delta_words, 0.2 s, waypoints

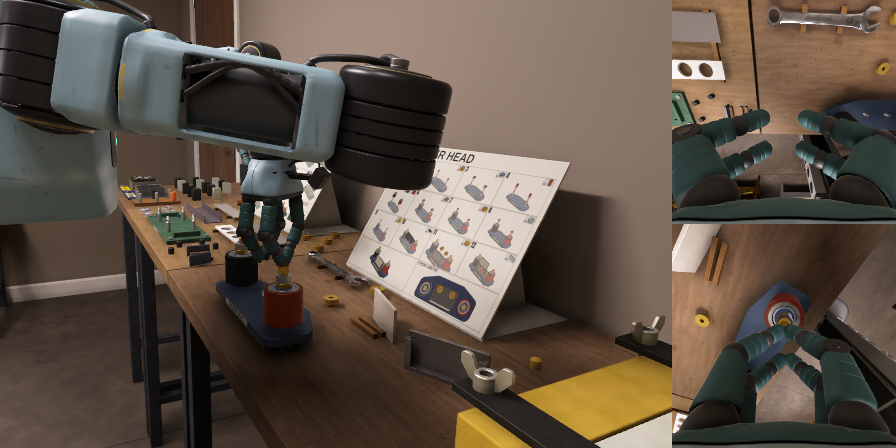R -84 199 711, 1 100 0, -53 1 -85, 0, tips 18 -5 131, 19 7 131, -19 8 131, -19 -4 131. L -150 128 1059, 0 100 -1, 48 -1 -88, 24, tips 19 20 109, 19 -20 109, -19 -19 109, -19 20 109. Base. Camera 334, 1 21 98, 100 -3 0

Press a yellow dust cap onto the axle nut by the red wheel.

R down 15 near 1 tipleft 1t500507498i500490496m500491496r500509495 L right 1 cw 1 open 1t500500500i500500500m500500499r500500499 B500500500
